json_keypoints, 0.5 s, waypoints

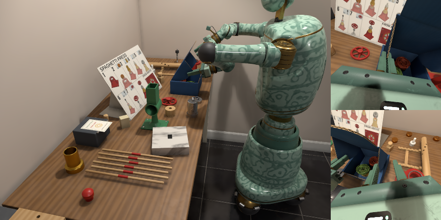R 530 -103 202, 77 30 -57, 48 -86 18, 40. L 533 91 134, 94 9 -32, 10 -99 2, 2. Base. Camera 245 1372 659, 28 -82 -50, -95 -31 -3
{"right": {"points": [438.6, -139.8, 269.7, 516.2, -77.5, 196.3, 544.7, -128.8, 207.1]}, "left": {"points": [419.4, 79.5, 172.9, 533.8, 79.5, 134.7, 531.4, 101.7, 134.3]}, "base": [0.0, 0.0, 0.000]}

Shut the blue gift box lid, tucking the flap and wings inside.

{"right": {"points": [525.0, -150.1, 358.5, 537.5, -83.5, 249.8, 613.7, -126.8, 269.0]}, "left": {"points": [419.7, 79.5, 172.2, 534.3, 79.1, 134.7, 531.8, 102.6, 134.2]}, "base": [0.1, 0.0, 0.000]}
